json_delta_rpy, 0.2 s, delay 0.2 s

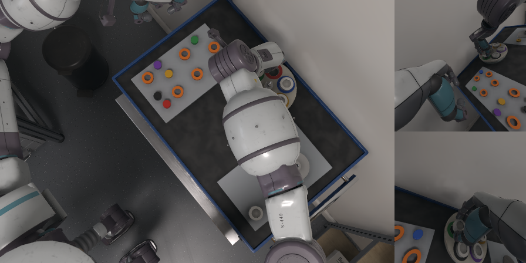R 841 132 85, 1 0 -100, 97 -25 1, 32, tips 21 31 153, 34 83 155, 9 84 154. L 698 391 194, 1 0 -100, -94 35 -1, 24, tips 24 -27 133, 25 -89 135, 8 -54 93. Base. Camera 486 -25 1042, 10 13 -99, 77 -63 0

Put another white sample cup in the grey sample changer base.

{"right": {"position": {"x": -0.2, "y": -1.1, "z": -6.3}, "rotation": {"roll": 3.4, "pitch": -1.1, "yaw": 0.0}, "grip": 0.15}}
